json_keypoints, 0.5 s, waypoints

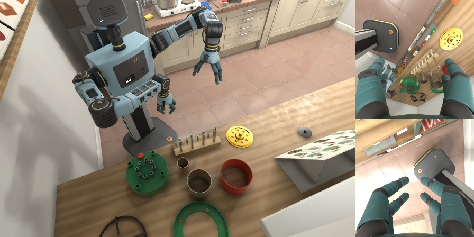R 319 33 861, -5 4 -100, -72 -70 1, 21, tips 19 -18 131, 19 19 131, -19 19 131, -19 -19 131. L 448 226 1050, 3 -17 -98, 99 17 0, 112, tips 19 66 131, 19 -66 131, -19 -66 131, -19 66 131. Base. Camera 911 -365 1650, -49 39 -78, 70 71 -9
{"right": {"points": [325.4, 27.9, 980.7, 333.9, 47.6, 860.8, 304.3, 18.8, 861.1], "thumb": [19.0, -18.4, 131.3], "index": [18.6, 19.1, 130.9], "middle": [-18.6, 19.3, 130.7], "ring": [-18.6, -19.4, 130.7]}, "left": {"points": [444.4, 246.1, 1168.5, 513.2, 236.6, 1050.5, 383.4, 214.5, 1050.1], "thumb": [18.6, 66.1, 131.0], "index": [18.6, -66.1, 131.1], "middle": [-18.6, -66.1, 131.1], "ring": [-18.6, 66.1, 131.0]}, "base": [0.0, 0.0, 0.000]}

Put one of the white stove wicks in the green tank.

{"right": {"points": [323.9, 31.1, 980.9, 333.1, 51.0, 861.2, 303.5, 22.3, 861.2], "thumb": [19.0, -18.6, 131.4], "index": [18.6, 19.5, 131.0], "ring": [-18.6, -19.3, 130.7]}, "left": {"points": [442.7, 282.8, 1167.6, 512.6, 291.3, 1050.2, 394.8, 232.5, 1049.7]}}
